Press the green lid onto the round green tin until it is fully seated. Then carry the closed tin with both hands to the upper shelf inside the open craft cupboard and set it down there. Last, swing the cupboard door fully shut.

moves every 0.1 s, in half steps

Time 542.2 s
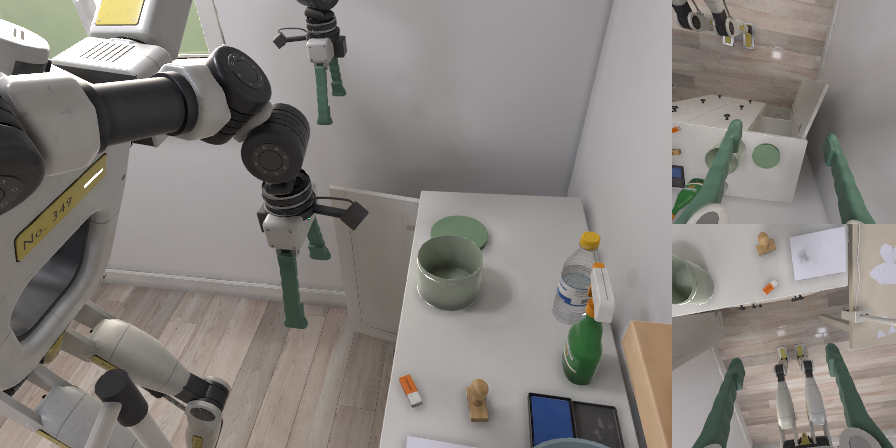C541 R476639373500600500479500402124e431536318 L483629502500600500521500598124e418535533

hold
R500500500500504500500 L503506501499502498500
R500500500500512500500 L506514499498504496494
R500500500500524500500 L513528499497510493500
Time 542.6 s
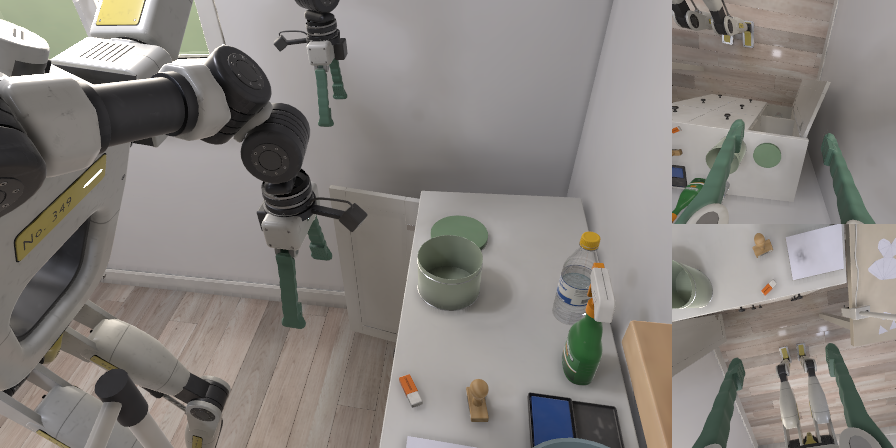C541 R476639373500600500473500404124e431536317 L484632502502600499523500597118e418536534

R500500500500532500500 L520544500496516486493
R500500500500536500500 L524560500495522483500
R501500502500538500500 L529572501493524479493
R500500500500538500500 L532578499492526477500
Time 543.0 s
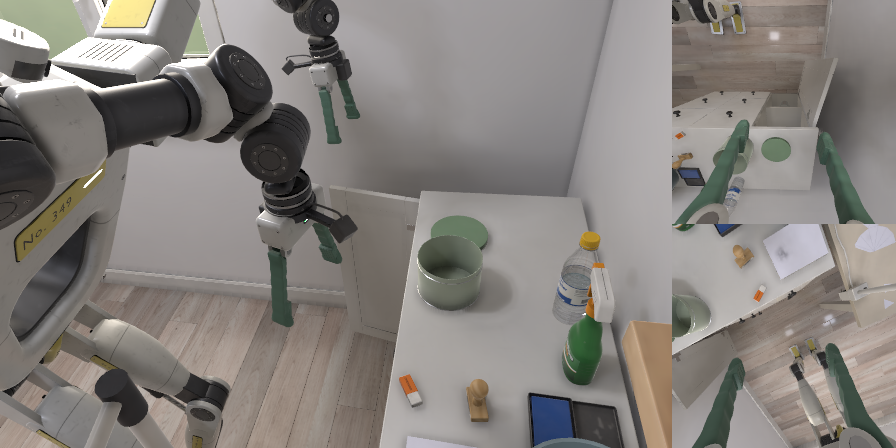C541 R476639373500600500448500415124e433538316 L490645502515599493539500592105e417547542

R500500500500538500500 L534578498492528475493
R500500500500538500500 L532578497492528475500
R500500500500536500500 L532578499492528475493
R500500500500536500500 L532576499492528477500
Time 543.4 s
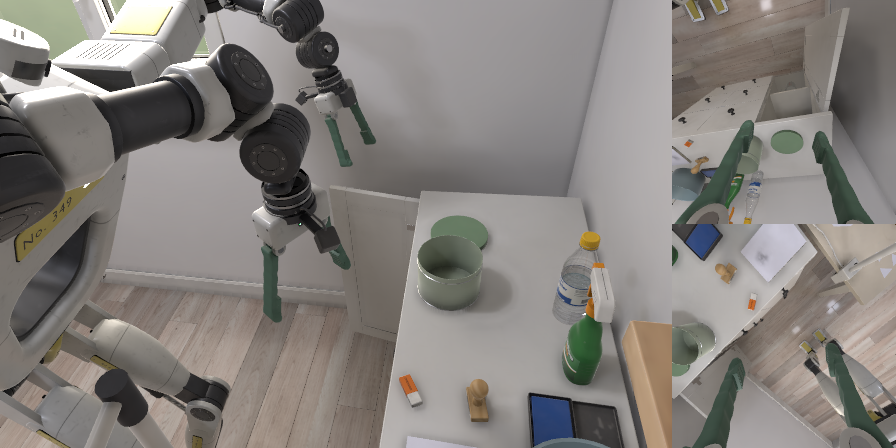C541 R476639373500600500426500433124e434540315 L497662502529594482558497582092e415567552

R500500500500538500500 L532576499492526477493e483588527
R500500500500538500500 L533578496492526475500e482564519
R500500500500538500500 L533578496492528475493
R500500500500536500500 L533576496492528477500
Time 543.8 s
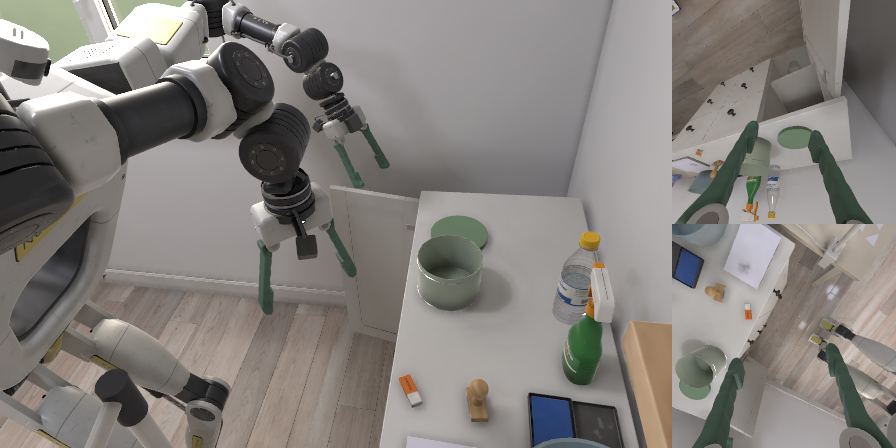C541 R476639373500600500411500454124e435541314 L503677502538588471571492570079e412583557

R500502500500536500500 L532574499494526476493
R500500500500538500500 L537566495493524475500
R500500500500538500500 L547554488494524472493
R500500500500536500500 L558538479496522471500
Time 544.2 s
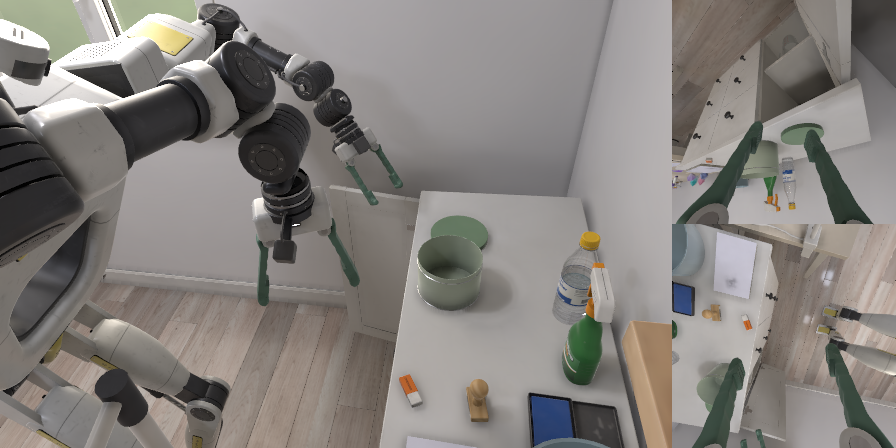C541 R476639373501600500401500484124e436543313 L513693499548577458582479554065e413596557

R500502500500536500500 L570520470500520470493
R500500500500538500500e497496503 L579506461502518469500
R500500500501538502500e492486508 L586500456502518469493
R500500500500536500500 L588496456501518467500
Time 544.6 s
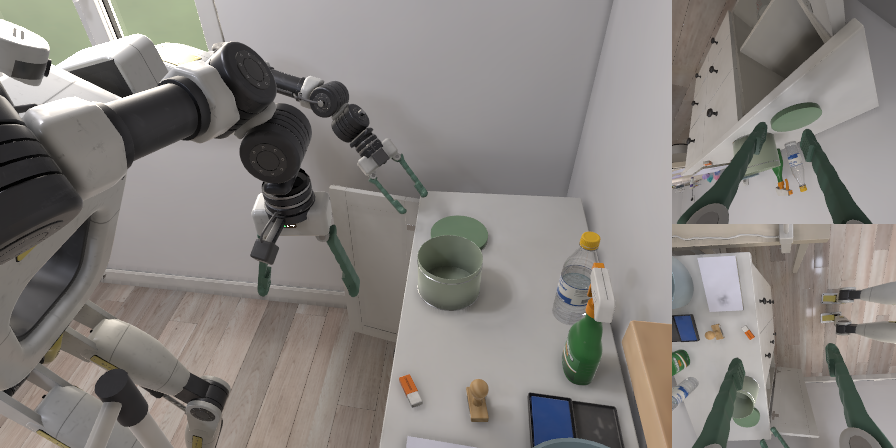C541 R476639373500600500400500509124e436543314 L528694492556567451582463543053e417618553

R500500500500536500500 L586494456501516467494
R500500500500538500500 L586496456502516469500
R502500499500538500500 L586494456502516469495
R500500500500536500500e498498501 L578496460500514470500
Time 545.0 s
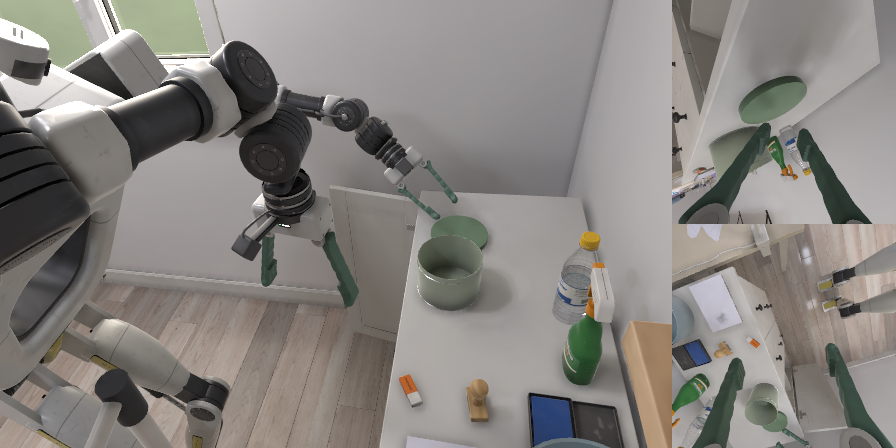C541 R477639373500600500408500540124e437544313 L549693481564551442575441531042e426633544

R500500500500536500500e490486502 L567498464501512473500
R500500500500532500500 L550496474502510480500
R497500499500526500500 L534496483501506487500
R500500500500516500500 L518498490499502494500
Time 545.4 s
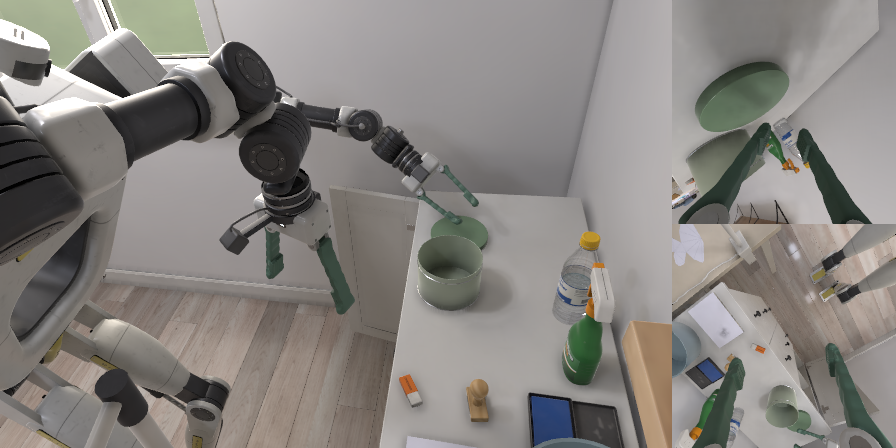C541 R476639373500600500418500558124e436543314 L559693476566543438569432526042e434640536

R500500500 L507500497501500497497
hold
L498500501500500500500
hold
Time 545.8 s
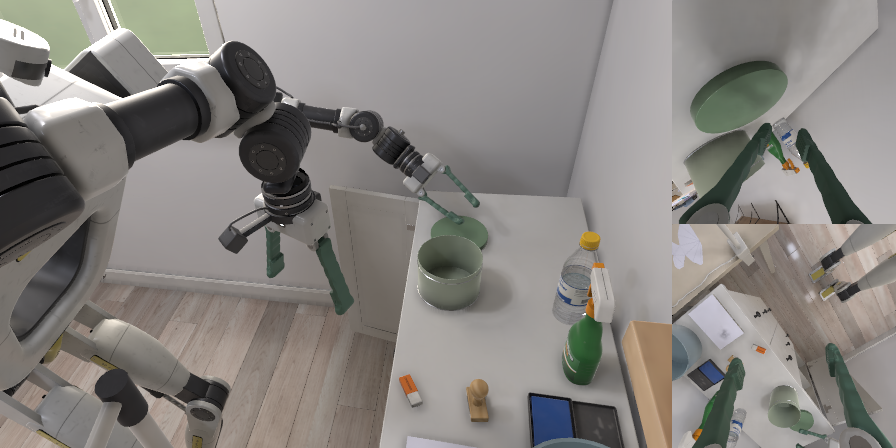C541 R476639373500600500420500560124e436543314 L559693476566542438568431526039e435640535

L500500500
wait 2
L500502500
L501512502
L501522502
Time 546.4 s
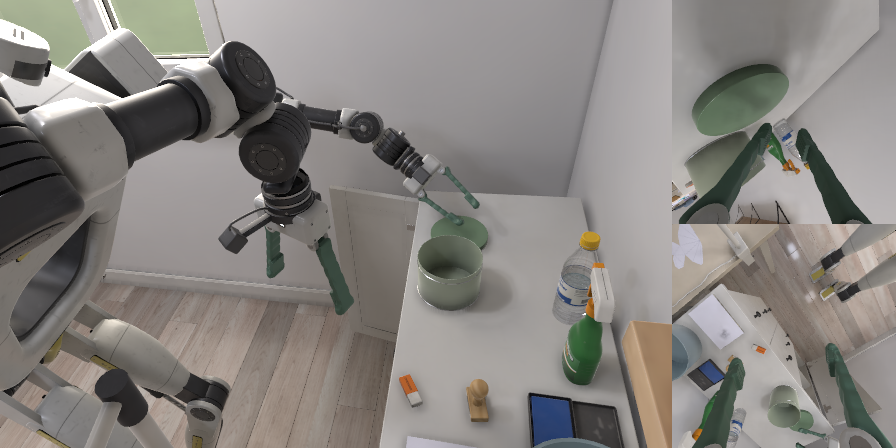C541 R476639373500600500420500560124e436543314 L560694476566542438568431526039e435641535

L499534503
L497542503
L491536500501500497500
L483526496506500493500
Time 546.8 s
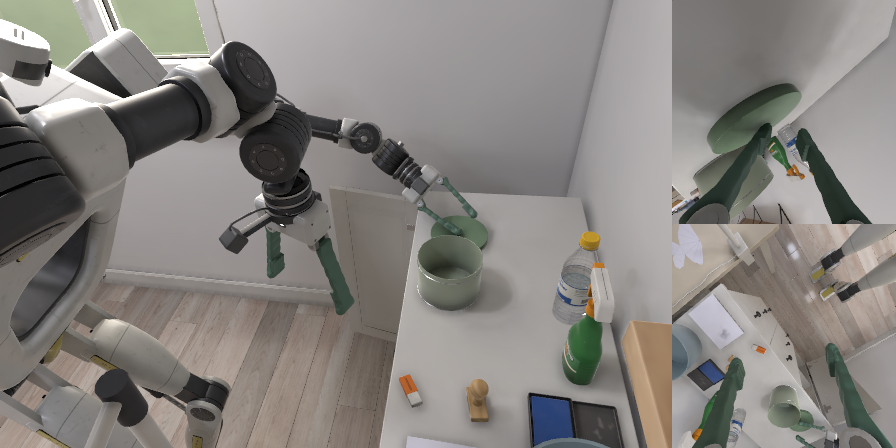C541 R476639373500600500420500560124e436543314 L559701476566542438567431526039e435644533

L467514495514500487500
L449514494521500484500
L440514491523500483503
L437514490525502483500
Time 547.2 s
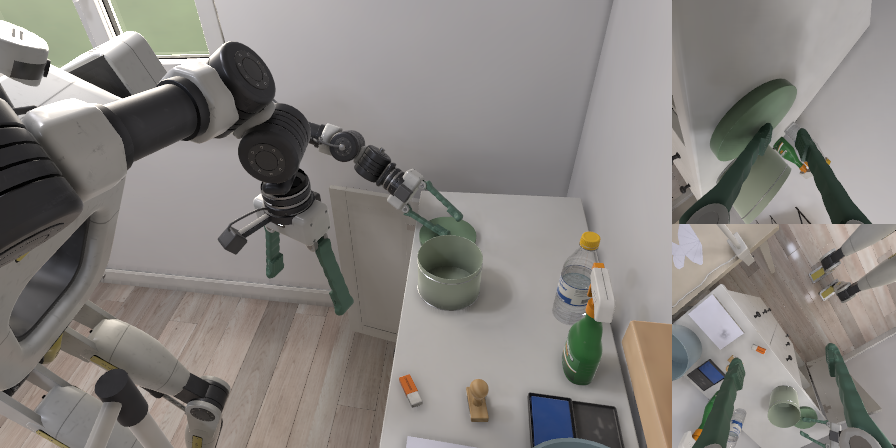C541 R476639373500600500420500560124e436543314 L551701475572541444558420516037e425644539

L437514490525502483500e455482532
L439514489523502483500e462482527
L450514491519502488500
L467514495512500493500
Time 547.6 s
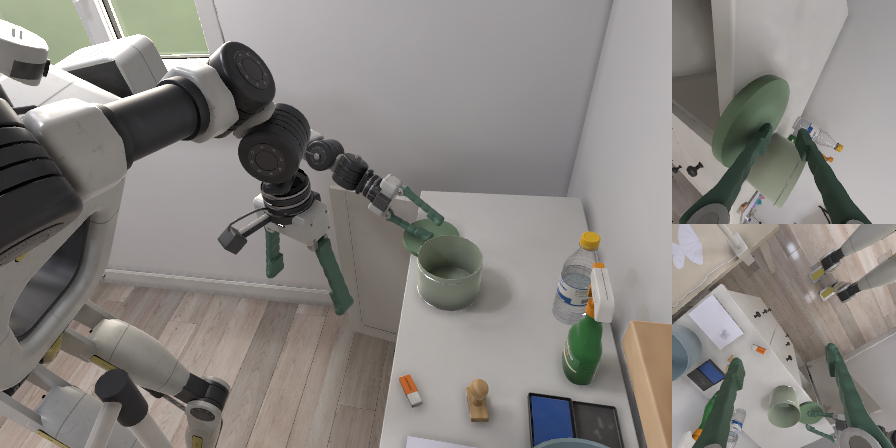C541 R476639373500600500420500560124e436543314 L539701473577540450547412502038e417640544

L481514497506500498500
hold
hold
L493506499
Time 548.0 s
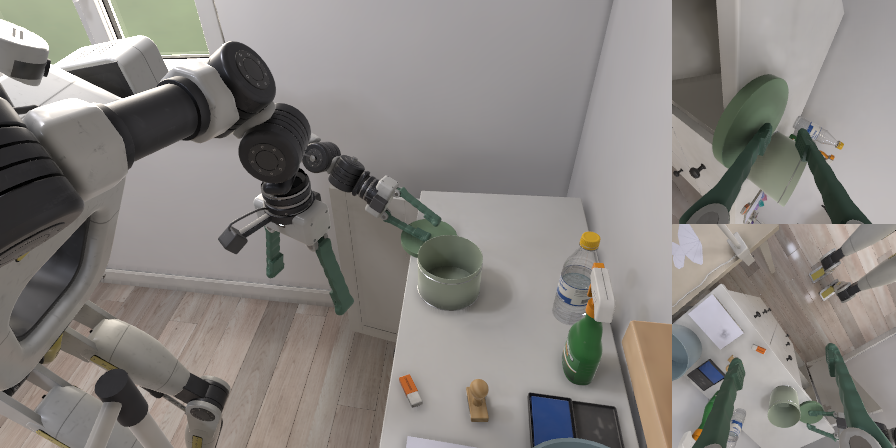C541 R476639373500600500420500560124e436543314 L538701473578539451544410500038e416640545

L488496497500502500500
L473488492503502492500
L453484483504500483500
L432486473506500473500
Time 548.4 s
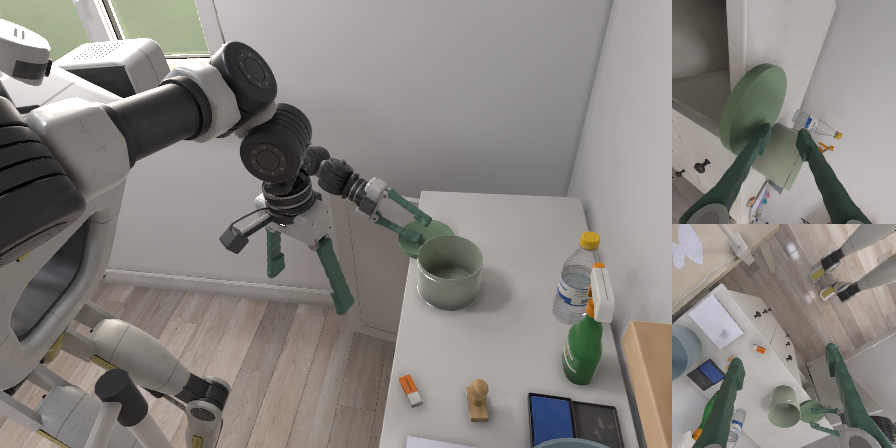C541 R476639373500600500420500560124e436543314 L530698470581533451537407497040e412638547

L418494466507500466500
L421508469504500463500
L434520478500500465500
L460540489495500469500
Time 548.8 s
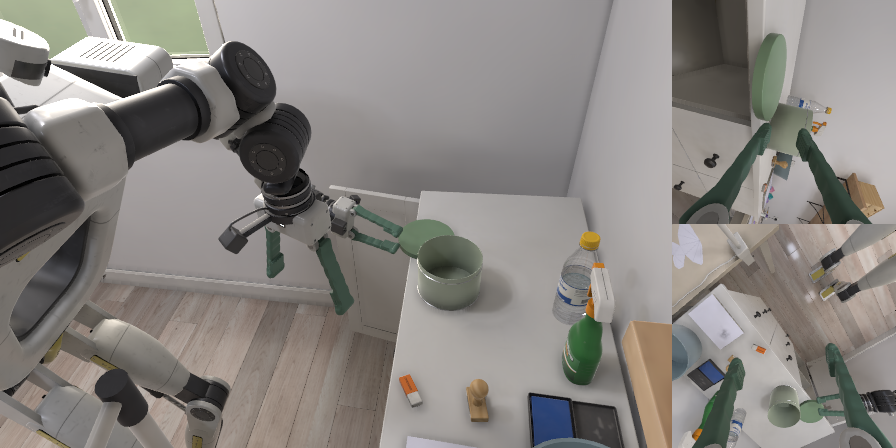C541 R476639373500600500420500560124e436543314 L516700465586517452516401494040e401646545

L481554497491500474500
L491550500491500480500
L496534500494500487500
L499518498
